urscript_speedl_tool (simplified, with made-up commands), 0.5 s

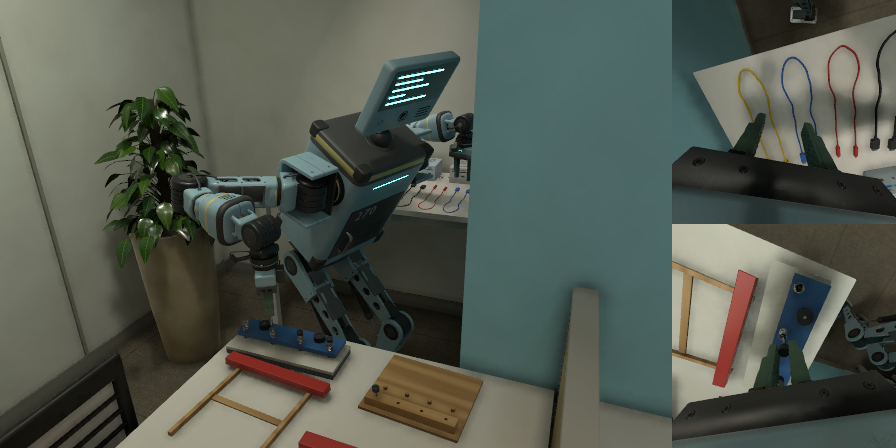R -197 674 1095, 0 100 0, -12 0 99, 14. L 471 616 1929, 0 100 1, -61 -1 79, 50. Base. Camera 1547, -2 38 92, 100 5 0

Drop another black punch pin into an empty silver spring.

right: speedl(in_tool([0.000, -0.003, 0.017, 0.00, 0.00, 0.00]), a=5)
right: rq_move(240)
left: speedl(in_tool([0.000, 0.000, 0.000, 0.00, 0.00, 0.00]), a=5)
left: rq_move(138)
set_base([0.000, 0.000, 0.000])
